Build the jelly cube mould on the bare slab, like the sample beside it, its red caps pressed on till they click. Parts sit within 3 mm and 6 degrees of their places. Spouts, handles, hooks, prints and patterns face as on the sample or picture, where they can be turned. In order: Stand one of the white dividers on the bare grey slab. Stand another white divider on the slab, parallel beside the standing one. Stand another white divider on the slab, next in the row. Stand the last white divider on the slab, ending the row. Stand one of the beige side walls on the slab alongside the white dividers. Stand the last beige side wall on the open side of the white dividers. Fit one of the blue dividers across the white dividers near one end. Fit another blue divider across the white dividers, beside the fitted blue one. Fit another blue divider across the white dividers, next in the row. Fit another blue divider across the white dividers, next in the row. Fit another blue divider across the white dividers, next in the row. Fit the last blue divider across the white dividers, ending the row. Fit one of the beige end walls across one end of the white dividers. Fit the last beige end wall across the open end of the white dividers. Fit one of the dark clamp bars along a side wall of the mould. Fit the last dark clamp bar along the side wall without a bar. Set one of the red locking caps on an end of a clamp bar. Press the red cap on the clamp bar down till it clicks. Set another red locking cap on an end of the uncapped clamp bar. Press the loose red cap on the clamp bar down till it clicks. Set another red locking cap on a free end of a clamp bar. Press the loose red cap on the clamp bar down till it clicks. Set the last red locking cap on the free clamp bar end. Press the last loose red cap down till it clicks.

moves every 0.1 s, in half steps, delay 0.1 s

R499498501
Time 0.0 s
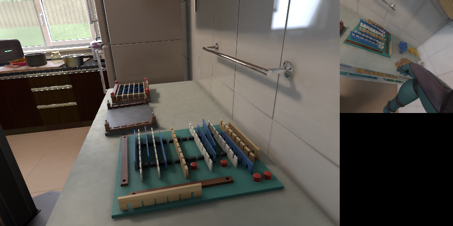C524 R374541360500600500597500474096t515488623i521606624m504606625r487607622l472604602e304416386

B502498502
B509493508
B518485517
B528477526
B536471533
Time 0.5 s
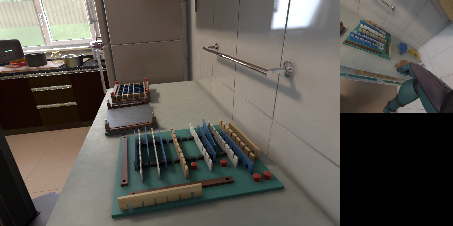C524 R380540358500600500597500477096t515488623i521606624m504606625r487607622l472604602e308415383

B543466539
R503502500 B549462544
B553459548
B555457550
B555457551
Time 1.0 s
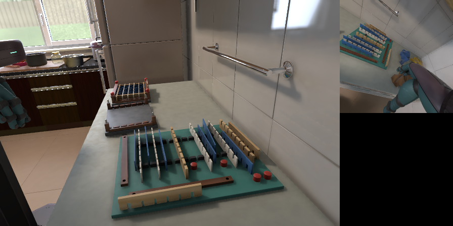C524 R412541347500600500600500492096t515488623i521606624m504606625r487607622l472604602e335416362

B554458550
B551461547
B546464542
B540469536
B532474530
